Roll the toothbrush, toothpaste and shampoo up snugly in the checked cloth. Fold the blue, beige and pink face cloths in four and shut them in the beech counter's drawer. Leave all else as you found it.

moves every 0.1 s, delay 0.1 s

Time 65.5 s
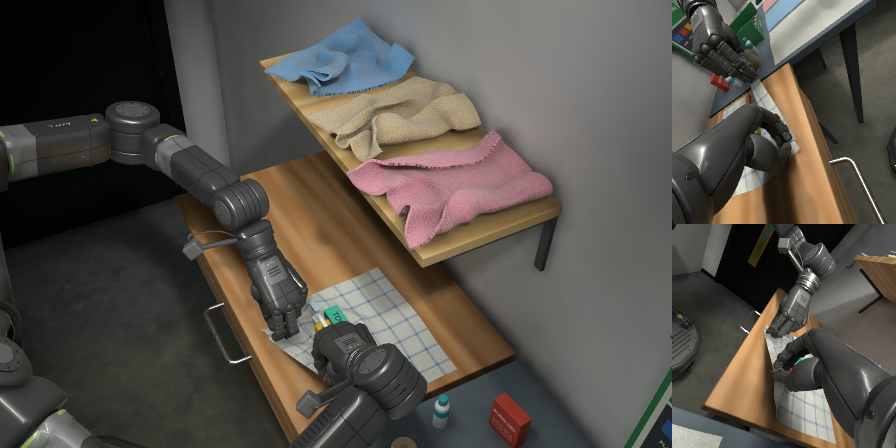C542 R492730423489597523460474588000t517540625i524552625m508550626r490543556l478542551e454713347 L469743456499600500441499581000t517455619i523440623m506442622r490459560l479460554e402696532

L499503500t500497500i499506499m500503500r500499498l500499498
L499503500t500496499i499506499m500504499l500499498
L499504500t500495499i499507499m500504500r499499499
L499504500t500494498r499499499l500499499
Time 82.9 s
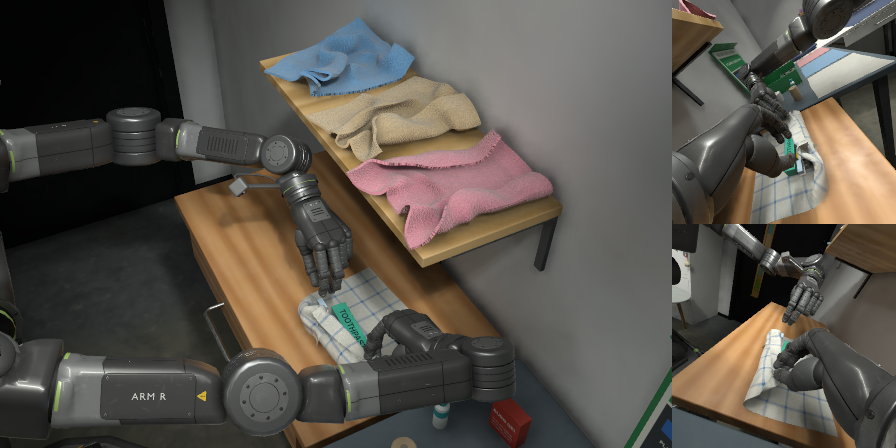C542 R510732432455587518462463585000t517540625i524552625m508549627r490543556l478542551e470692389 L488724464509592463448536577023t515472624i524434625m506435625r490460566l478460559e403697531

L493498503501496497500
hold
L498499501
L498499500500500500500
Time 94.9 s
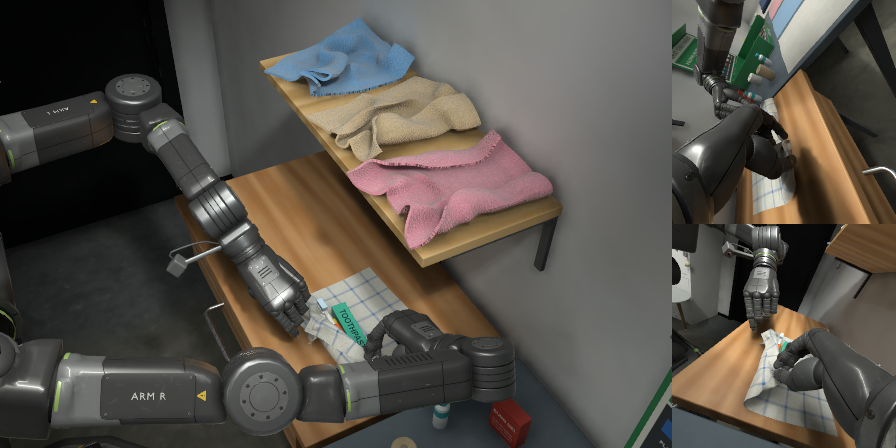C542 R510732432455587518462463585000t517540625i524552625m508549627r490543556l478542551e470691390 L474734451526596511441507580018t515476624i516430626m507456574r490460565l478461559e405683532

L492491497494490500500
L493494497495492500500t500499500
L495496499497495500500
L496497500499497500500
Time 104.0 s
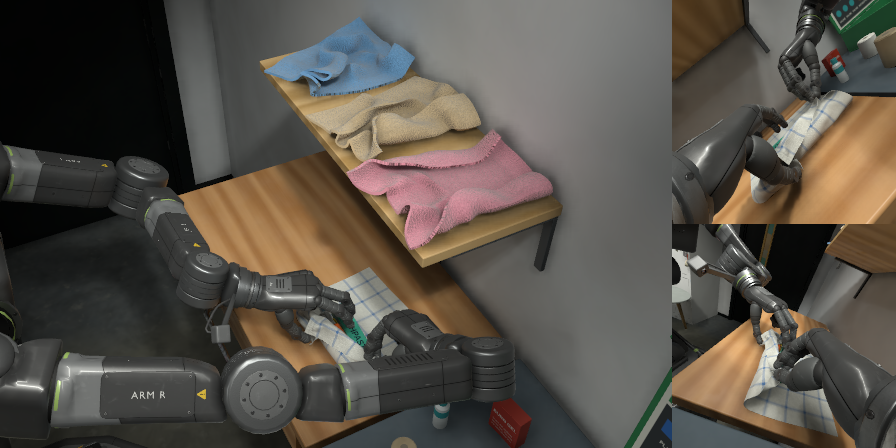C542 R510732432455587518462463585000t517540625i524552625m508549627r490543556l478542551e470691390 L490737451550587503414550493068t515494624i524411625m506411625r490460566l479461560e403716516

L488500501
L489500502
L489500503t499505499
L489500504
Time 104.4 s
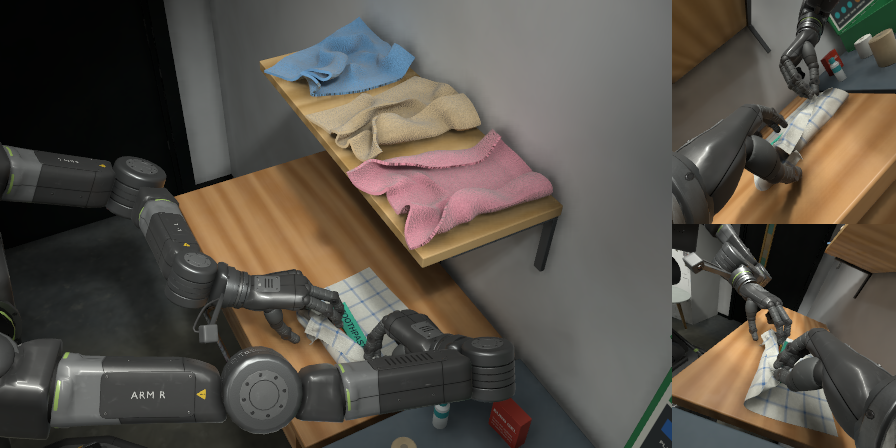C542 R510732432455587518462463585000t517540625i524552625m508549627r490543556l478542551e470691390 L485737452550587503414550493068t516494625i524411625m506411625r490460566l479461560e402717518

L489500504t499505499
L489500505
L489500506
L490500506
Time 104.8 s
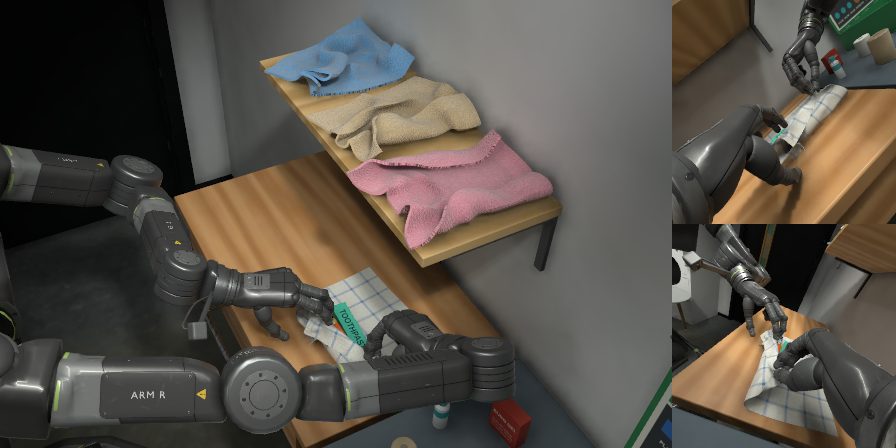C542 R510732432455587518462463585000t517540625i524552625m508549627r490543556l478542551e470691390 L481737453550587503414550493069t515495624i524411625m506411625r490460566l479461560e399718520

L492500505t499504500
L494500504
L496500503
L497500502
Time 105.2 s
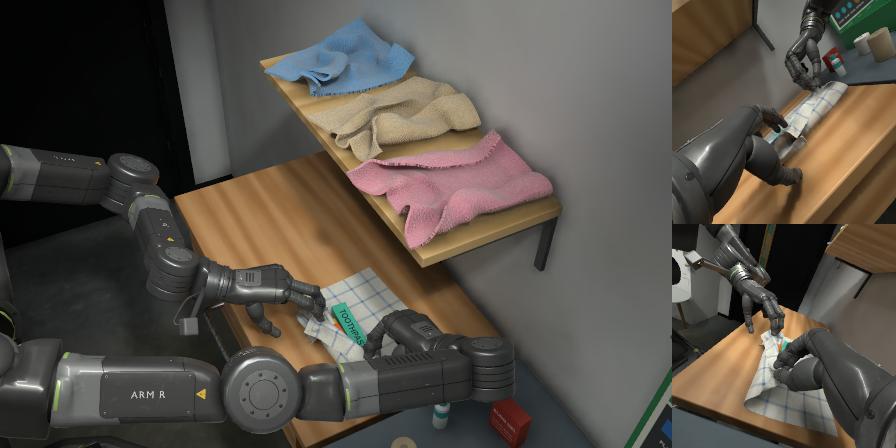C542 R510732432455587518462463585000t517540625i524552625m508549627r490543556l478542551e470691390 L478737455550587503414550493070t516496624i524411625m506411625r490460566l479461560e397719523

hold
Lt498505500
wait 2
R497498500 L499500501
R496497500501501499500 L498499502
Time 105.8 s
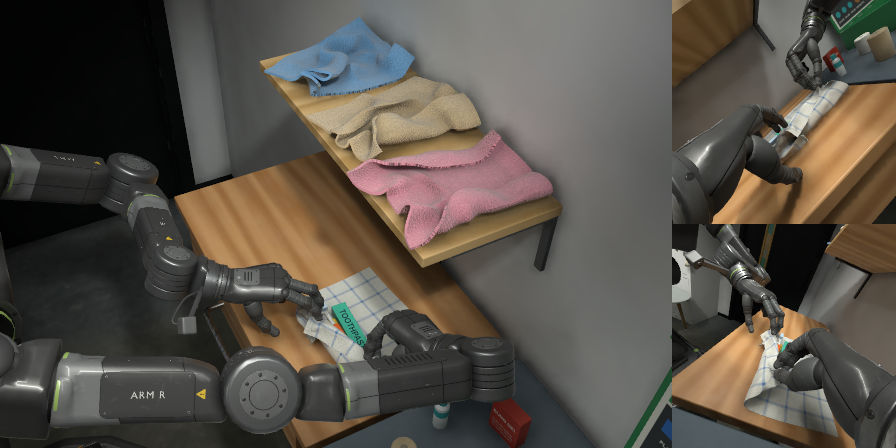C542 R510732432455587518462463585000t517540625i524552625m508549627r490543556l478542551e470691390 L477737455550587503414550493069t516495625i524411625m506411625r490460566l479461560e397719523

R496496499501501497500 L496497502500501500500
R494494497502501496500 L495494502500501501500t498504499
R492492497503502495500 L494491502500501501500
R490492496503503494500 L493489502500502501500t500498500
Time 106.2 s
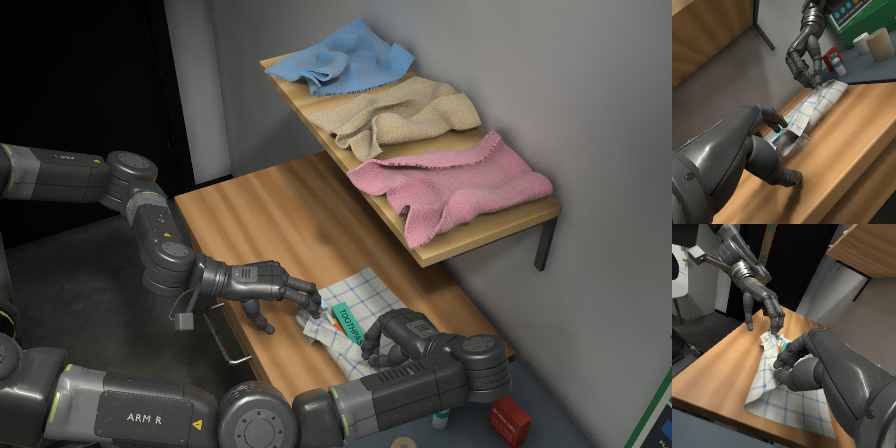C542 R509731431459589521462463584000t517540625i524552625m508549627r490543556l478542551e469698381 L476736456549587503413549494074t514500624i524411625m506411625r490460566l479461560e397718524

R490491496503503494500 L492490502500502502500t501496500
R489491497503503494500 L492490503500501502500
R489492497503503493500 L492491503500501503500
R489493496503503493500 L493492502500502503500
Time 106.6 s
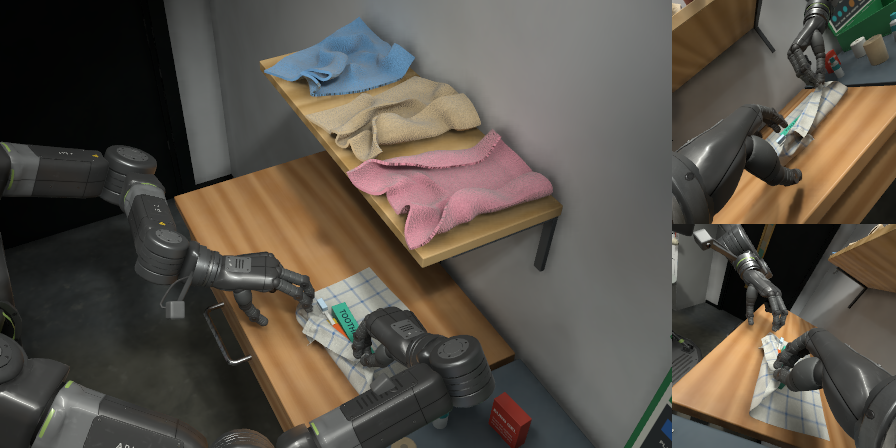C542 R505728430469591526462463585000t517540625i524552625m508549627r490543556l478542551e465706369 L473732457546589502411546496070t515496624i524411625m506411625r490460566l479461560e396716526

R489494496503503492500 L493492502500502503500
R489494496503503492500 L492494502500501503500
R488494495502503493500 L492495502500501503500
R488495495501502494500 L493495503500501503500
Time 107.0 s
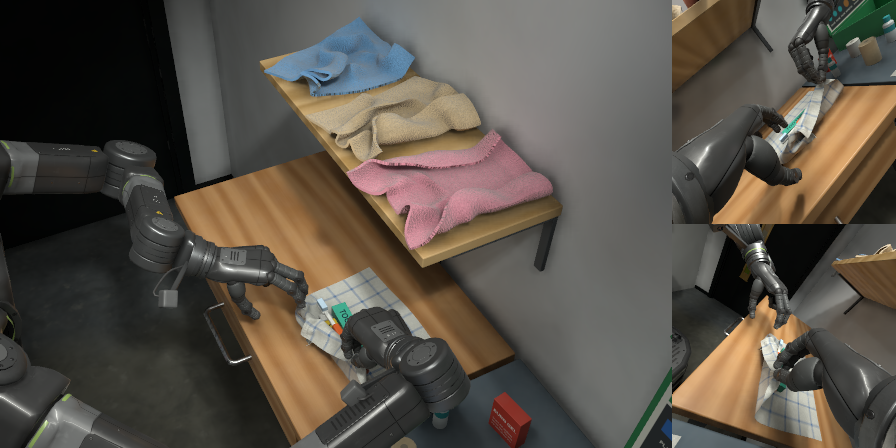C542 R502726428481593531462464585000t517540625i524552625m508549626r490543556l478542551e461711359 L470730457542591501409542498070t515496624i524411625m506411625r490460566l479461560e396714528

R486497495499501496500 L493495504500501503500
R485499495497500497500 L492495503500502503500e501492506
R483501494496500498500 L492496502500502503500e501492505
R482502493495500498500 L493496502500502504500
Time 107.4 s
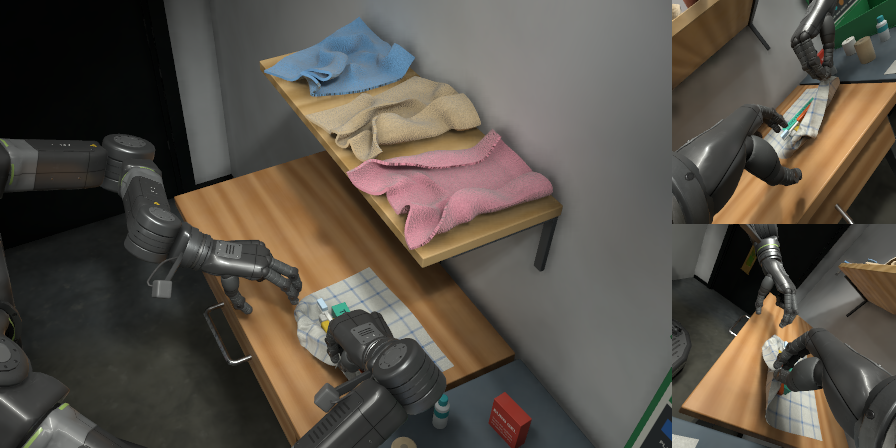C542 R496725426487595529461469586000t517540625i524552625m508549626r490543556l478542551e457712352 L467728458538593500407538500070t515496624i524411625m506411625r490460566l479461560e396712530

R483503492494500498500 L493496503500501504500
R483505493494500498500 L493496503500501504500
R484507494495500498500 L493496503500502504500
R484508494495500498500 L493496503500502505500
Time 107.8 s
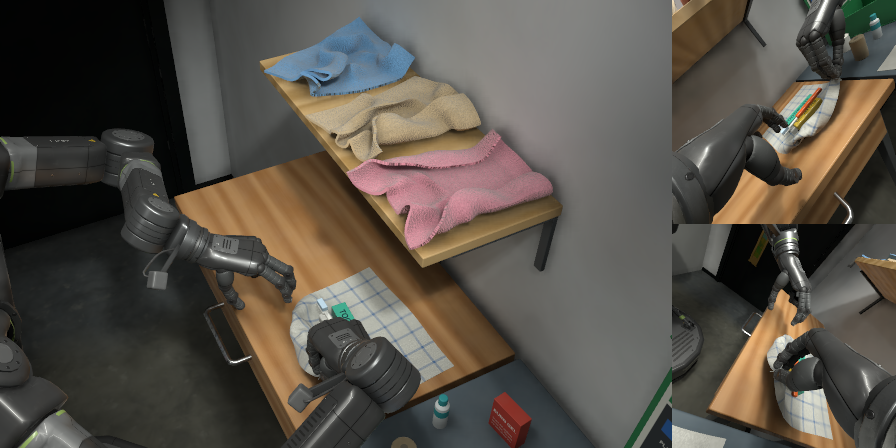C542 R489727422490597521460477589000t517540625i524552625m508549626r490543556l478542551e454712345 L464727459532595499405532502070t515496624i524411625m506411625r490460566l479461560e396710531

R486509495495500497500 L493497503500501505500
R487511496495500497500 L493497502500501505500
R489513496494500498500 L493497503501501505500
R490514497494500498500 L493498503501502505500
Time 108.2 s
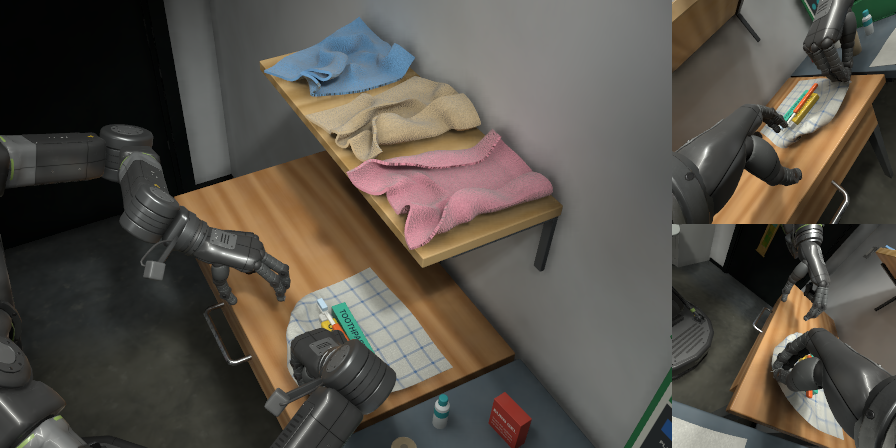C542 R484732419494599513459486590000t517540625i524552625m508549626r490543556l478542551e451713341 L461726460525597499403525504070t515496624i524411625m506411625r490460566l479461560e396708533

R492512498495500498500 L494498503500502504500
R493510498496500498500 L495498502500501504500
R495507499497500498500 L496499502
R497505500498500499500 L497499501500500502500
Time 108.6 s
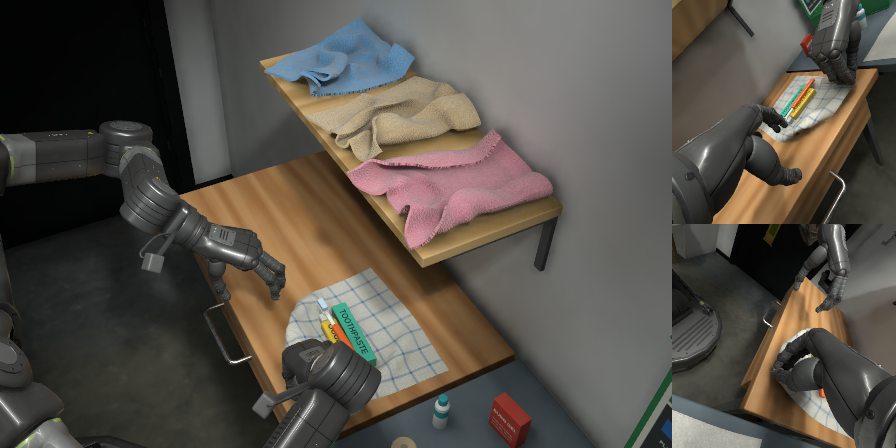C542 R481738418497600506459493591000t517540625i524552625m508549627r490543556l478542551e449713339 L459726461519598499402519506070t515496624i524411625m506411625r490460566l479461560e396706534

R498503500
hold
hold
hold
R499497500 L498499499500500499500t500495500i500504500m500505500
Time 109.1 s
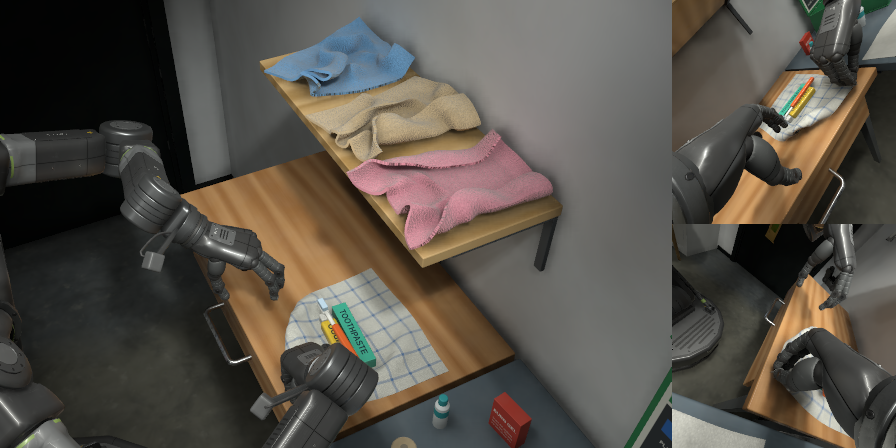C542 R481739418497600505459494591000t517540625i524552625m508549627r490543556l478542551e449714338 L459726461517598499402517506070t515496624i524411625m506411625r490460566l479461560e397706534

R499496500501500500500 L497500497500499497500t500489500i500510500m500510500
R500495501502500500500 L496501494500497495500t500487500i500512500m500512500
R500495501503500501500 L496501491499496494500t500488500i500512500m500512500
R501493500504499502500 L496502487499496492500t500490500i500512500m500512500
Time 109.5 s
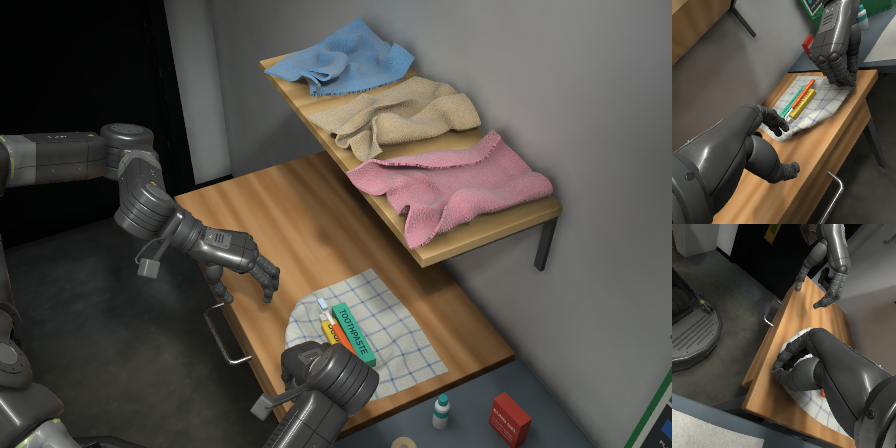C542 R481738418497600507459492591000t517540625i524552625m508549627r490543556l478542551e449714338 L458726460522597499403522503049t515485624i524421626m506422625r490460566l479461560e397707533

R501492500505499502500 L496503486500495490500t500491500i500505500m500505500
R501491501505500502500 L496504485501494489500t500497500i500506500m500505500
R501492501505500502500 L498504485501494489500t500497500m500503500
R502492501505500502500 L500504485500494489500t500501500i500501500m500501500
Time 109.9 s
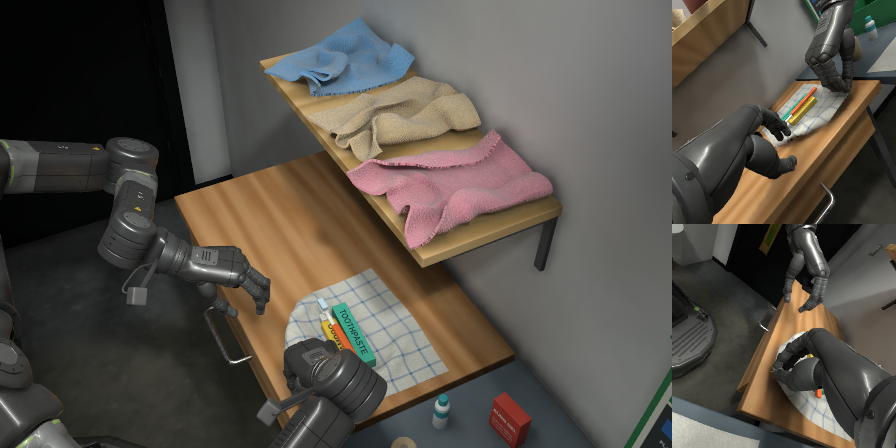C542 R482735418494599514459485590000t517540625i524552625m508549626r490543556l478542551e448714338 L458728453536593502407536496031t515476624i524431626m506431625r490460566l479461560e398712527

R502492501505500502500 L502504486500494489500t501494499i500503499m500502499r500500499l500500499e507508482
R502492501505500502500 L503504487501494490500t500499500i500501500m500501500r500500501l500500499
R503492501505500502500 L504505487501494490500t500497500i500503500r499500500
R503492501505500502500 L505506486501494489500t501492498i499505499m500504499r500500498l500500498
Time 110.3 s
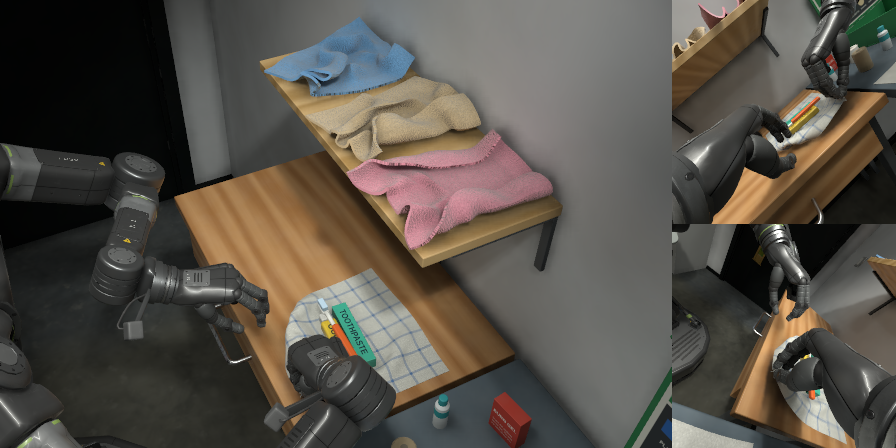C542 R483732419491597522460477588000t517540625i524552625m508549626r490543556l478542551e448714339 L460730447550587506414550489026t515474624i524433625m506433625r490460566l479461559e401716520

R503492501505500502500 L506505486502494489500t500500501i500499500m500500501r500499500l500500501
R503492502505500503500 L507506485502494490500r500500501
R503493502505500503500 L507506485502494490500t499504501m500498501
R503494502505500502500 L506506487502495491500
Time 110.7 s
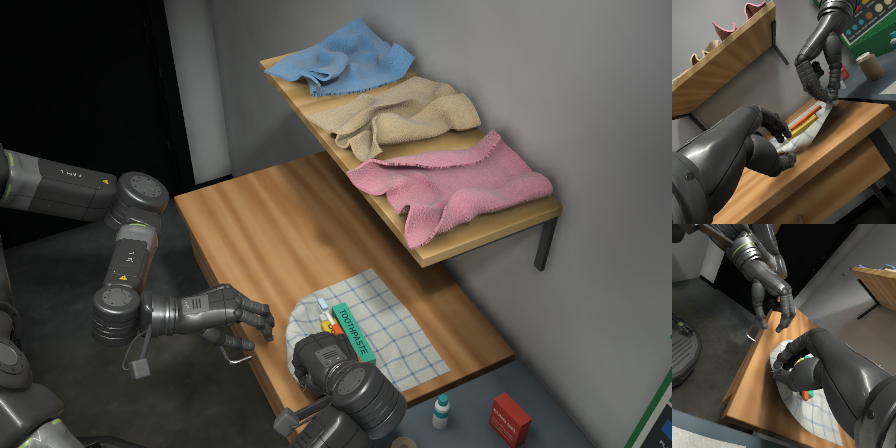C542 R485729420487595529461468586000t517540625i524552625m507549626r490543556l478542551e449715340 L463733441562578514424563483025t515473625i524433625m506433626r490460566l478461559e403720510

R502495501504500501500 L504504490502496493500
R501496501 L503503493502497495500e498509485
R500497501501500500500 L501501495501498497500e496510489
L500500498e497507494
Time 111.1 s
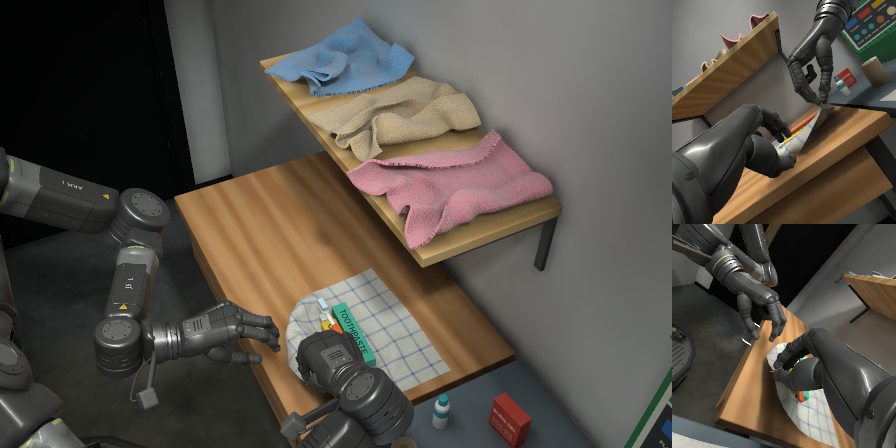C542 R486728420485593533461464585000t517540625i524552625m507549626r490543556l478542551e449716341 L466734437568571519432570481026t515473624i524433625m506433625r490460566l478461560e404724502

R499498501
L499499500
hold
Lt500496500i500503500m500503500
L499500500499500499500i500501500m500502500
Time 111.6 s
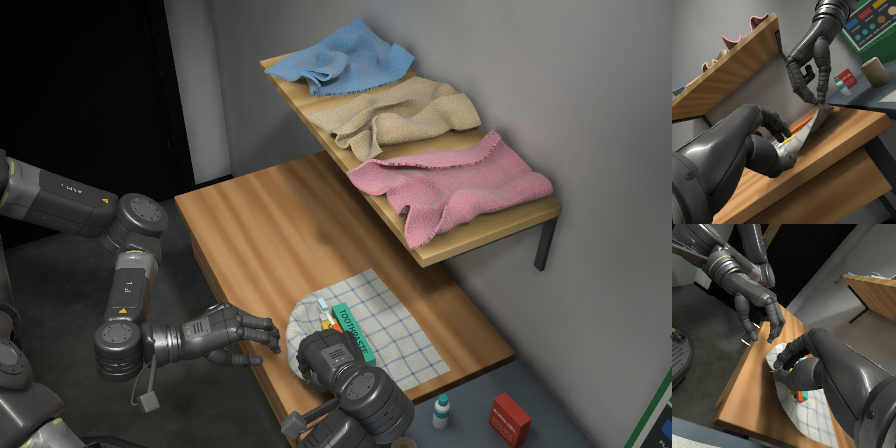C542 R486728420485593534461463585000t517540625i524552625m507549626r490543556l478542551e449716341 L466734437568571520432571480026t515473624i524433625m506433625r490460566l478461560e403725501

L500500499498499499500t501491498i499504499m500504498r500500498l501500498e495507496
L501501498497499499500t500499500i500501500m500501500r500500499l501500500e492512493
L502501497495498499500t500495498i500503499m500503499r500500499l500500499e492512492
L503503496494498499500t499503501i500500501m500500501r500500501l500500501
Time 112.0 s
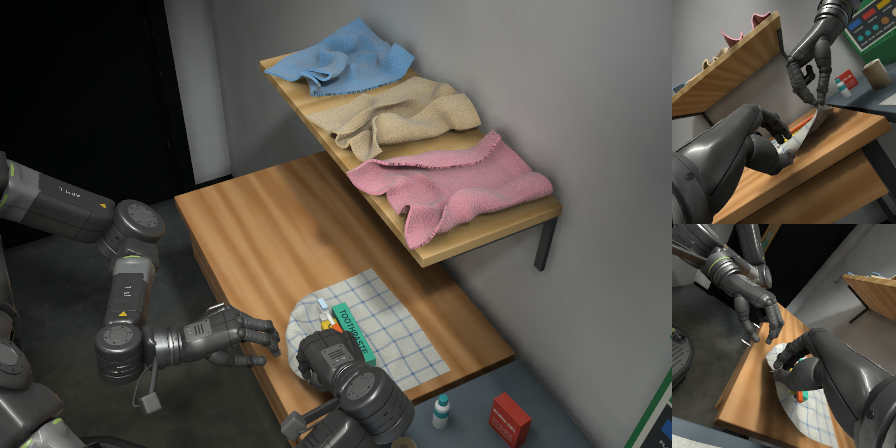C542 R486728420485593534461463585000t517540625i524552625m507549626r490543556l478542551e449716341 L467735436568571518433571477017t515467624i523436625m506436625r490460565l479461559e401728499

L503503495493498498500t500499500i500501500m500501500e492511490
L504503496493498498500t501494499i500503499m500503499r500499498l500500499e490513489
L504503496493498498500t500502501i500501500m500500501r500500501l501500500e491512489
L504503496494498499500m500499501r500500501
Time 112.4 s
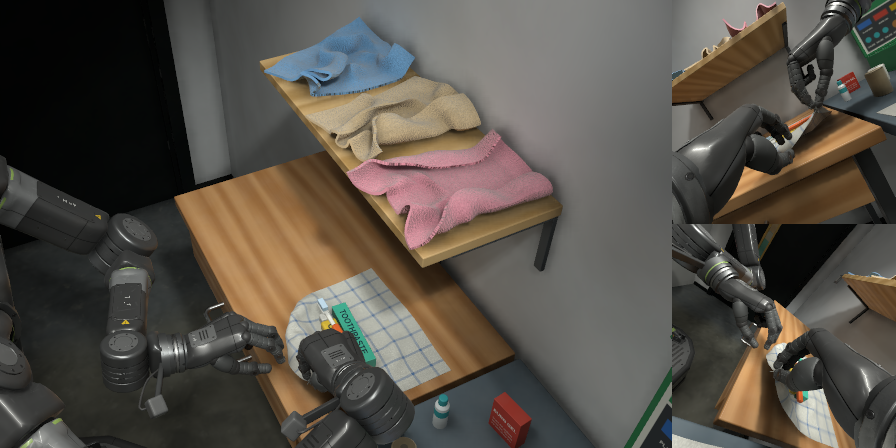C542 R486728420485593534461463585000t517540625i524552625m507549626r490543556l478542551e449716341 L469737434569571513435569468011t515464623i524438625m506438624r490459565l479461559e398733495

L504502497494498499500m500498501r500500501l500500501
L504502498495498499500
L504502498496499498500t500501500
L504501498496499499500
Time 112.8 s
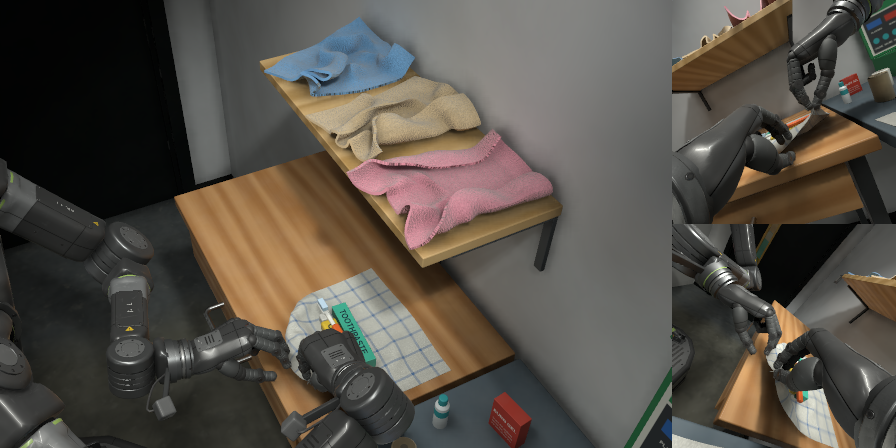C542 R486728420485593534461463585000t517540625i524552625m507549626r490543556l478542551e449716341 L471739432570571509437567460018t515469625i524437625m506437626r490460566l478461560e396735492

L504500499497499499500
L504500500
L504500501499500500500
L506499502499500500500e505495500
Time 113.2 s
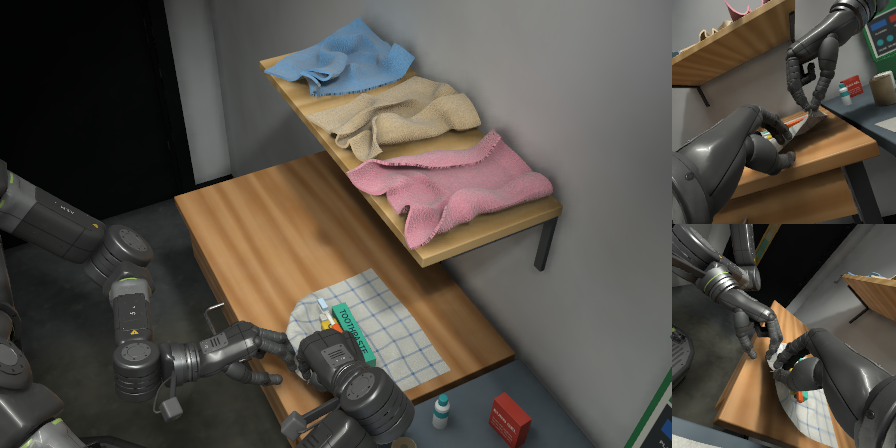C542 R486728420485593534461463585000t517540625i524552625m507549626r490543556l478542551e449716341 L473739432571570508438566458018t515470625i523437625m506437626r490460566l478461560e396736491

L508499503e508492502
L510499505e507493503
L512498507e505495502
L512499508e504496502
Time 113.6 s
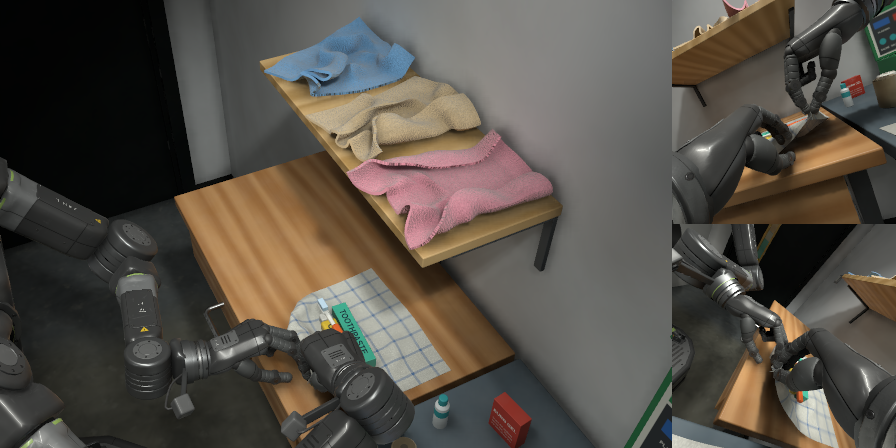C542 R486728420485593534461463585000t517540625i524552625m507549626r490543556l478542551e449716341 L478739433571570507438566457018t515470625i523437625m506437626r490460566l478461560e398733492

L512499507e503496502
L510498506e503496501
L508498506
L504496508
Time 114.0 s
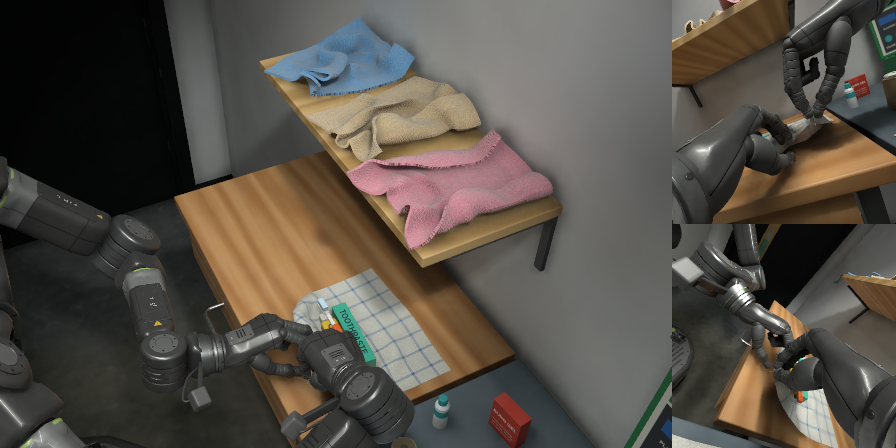C542 R486728420485593534461463585000t517540625i524552625m507549626r490543556l478542551e449716341 L483739436571570507438566457018t515470625i523437625m506437626r490460566l478461560e400732493

L500493509
L497491510
L495491511
L494491511
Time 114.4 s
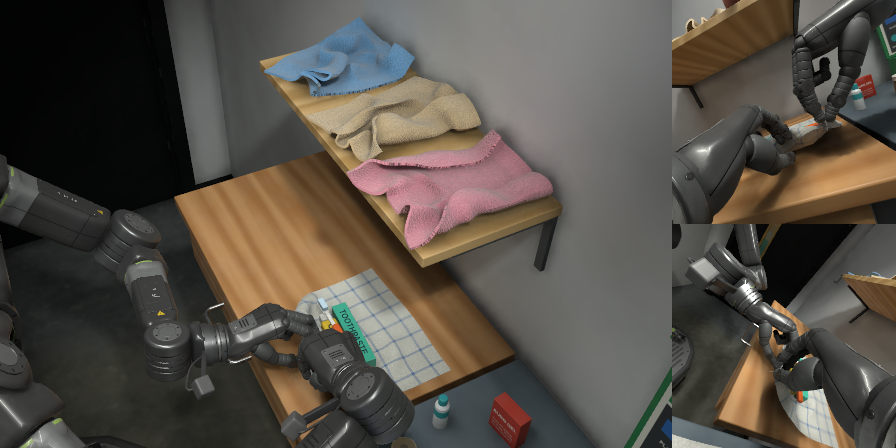C542 R486728420485593534461463585000t517540625i524552625m507549626r490543556l478542551e449716341 L483737440571571507438566457018t515470625i523437625m506437626r490460566l478461560e400731496

L494493511e495503507
L494495512
L493496511
L493496512
